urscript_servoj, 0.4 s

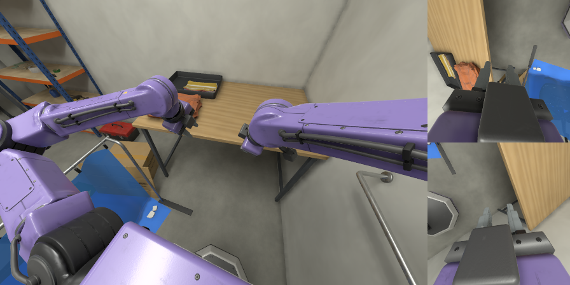R joints 163 0 45 111 -33 -39 -3, 465 43 1087, 48 19 -86, 88 -13 47, 36. L joints 141 75 61 131 -60 -94 -15, 455 255 1085, 47 -6 -88, -87 12 -47, 36. Torso joints 731. Base. Head 22 48. Camera 124 30 1446, 62 25 -74, 37 -93 0
servoj([2.8502, 0.0073, 0.7918, 1.9412, -0.5679, -0.6807, -0.0565]) # right
rq_move(156) # right
servoj([2.4657, 1.3117, 1.0578, 2.2940, -1.0468, -1.6354, -0.2560]) # left
rq_move(157) # left
set_torso([0.731])
set_base([0.000, 0.000, 0.0000])
set_head([0.3829, 0.8353])

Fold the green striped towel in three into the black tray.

servoj([2.8510, 0.0060, 0.7925, 1.9410, -0.5673, -0.6813, -0.0557]) # right
servoj([2.4650, 1.3123, 1.0570, 2.2954, -1.0492, -1.6334, -0.2552]) # left
set_base([-0.046, 0.004, -0.1919])
